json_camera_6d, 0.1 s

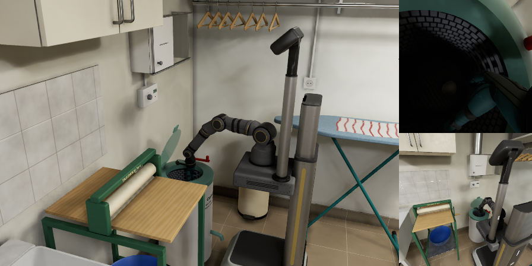R -58 319 2235, 1 98 -17, 15 17 97, 81, tips 13 -11 103, 18 89 104, 3 89 105. Camera 1683, 1 -93 -37
{"arm": {"position": [-0.058, 0.319, 2.235], "rotation": [-0.988, 0.038, 0.147, 0.152, 0.169, 0.974], "gripper": 0.081, "thumb": [0.013, -0.011, 0.103], "index": [0.018, 0.089, 0.104], "middle": [0.003, 0.089, 0.105]}}

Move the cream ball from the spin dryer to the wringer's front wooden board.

{"arm": {"position": [-0.058, 0.347, 2.246], "rotation": [-0.988, 0.038, 0.147, 0.152, 0.169, 0.974], "gripper": 0.081, "thumb": [0.013, -0.011, 0.103], "index": [0.018, 0.089, 0.105], "middle": [0.003, 0.089, 0.105]}}
